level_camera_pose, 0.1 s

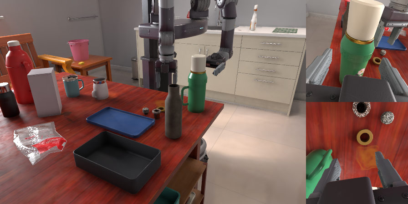R 55 374 1014, 0 100 1, -96 0 27, 70. L 257 324 1081, -63 21 -74, -76 0 65, 94. Base. Camera 1252, -1 41 91, 100 3 0
R514593503500600501404500527070 L564581520437521426424500565094 B500500500

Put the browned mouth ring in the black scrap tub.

R509607503500600500407500536070
